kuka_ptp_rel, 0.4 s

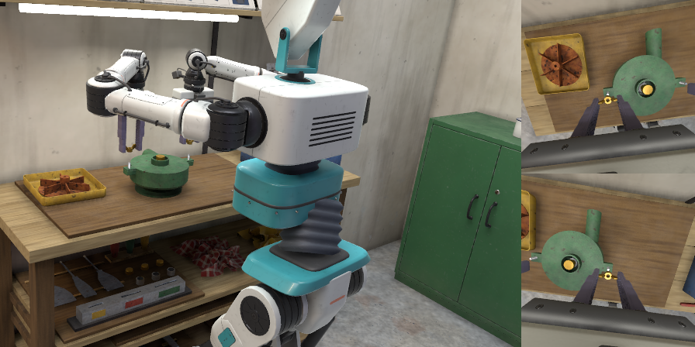R joints 87 15 -76 73 -96 101 62, 532 -67 169, 0 0 -100, -9 -100 0, 42. L joints 91 26 -83 76 -91 97 45, 545 148 168, 0 0 -100, -8 -100 0, 42. Torso joints 317. Base. Camera -802 1047 708, 63 -70 -34, -71 -70 12

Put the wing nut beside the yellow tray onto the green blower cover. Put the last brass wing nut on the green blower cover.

R: PTP_REL {A1 -2.68, A2 0.52, A3 -1.39, A4 0.88, A5 -1.69, A6 -2.71, A7 0.14}
R: GRIP(32.7)
L: PTP_REL {A1 -2.60, A2 0.49, A3 -1.04, A4 0.98, A5 -1.64, A6 -2.69, A7 0.32}
L: GRIP(32.4)
